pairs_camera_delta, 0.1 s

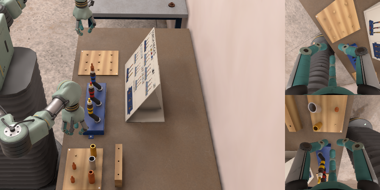R -280 147 1529, -3 68 73, -90 -34 28, 27, tips 0 -22 146, 19 11 146, -19 11 146. L -301 -333 1876, -3 69 72, 100 0 5, 35, tips 0 26 146, 22 -13 146, -22 -13 146. Base. Camera 1375, 3 -69 -72

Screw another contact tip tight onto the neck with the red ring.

R: position x=-7 y=+69 z=-4 rotation rx=+0.1 ry=-11.5 rz=-11.9 grip=+1 thumb thumb_x=+0 thumb_y=+1 thumb_z=+0 index index_x=+0 index_y=-1 index_z=-1 middle middle_x=+0 middle_y=+0 middle_z=+0 | L: position x=+0 y=+0 z=+0 grip=+1 thumb thumb_x=+0 thumb_y=-1 thumb_z=+0 index index_x=+0 index_y=+1 index_z=-1 middle middle_x=+0 middle_y=+1 middle_z=+0 | base forward=+0 left=+0 turn_left=+0.0
